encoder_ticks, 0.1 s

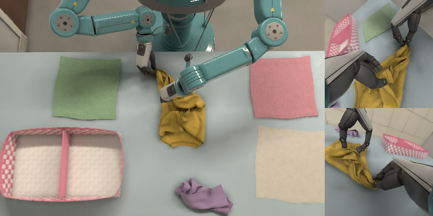R joints 83 37 -116 138 11 -95 148, 406 -112 806, 22 34 -91, 87 -49 4, 0, tips 14 40 125, 21 50 126, 4 48 125. L joints 89 10 -86 75 83 -69 -7, 516 -24 851, -12 27 -96, -28 91 29, 32, tips 15 -23 124, 21 -71 125, 4 -70 125. Torso joints 241. Base. Camera 856 -67 2042, -23 -1 -97, -1 100 0
2997,2467,726,3617,2177,966,3733,0,14,40,125,21,50,126,4,48,125,3058,2161,1067,2904,2992,1260,1963,32,15,-23,124,21,-71,125,4,-70,125,241,0,0,2048

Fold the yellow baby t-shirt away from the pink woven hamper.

2997,2467,726,3617,2176,966,3733,0,19,74,108,18,27,114,5,39,119,3044,2148,1060,2886,2987,1267,1935,32,15,-23,124,21,-71,125,4,-70,125,241,0,0,2048
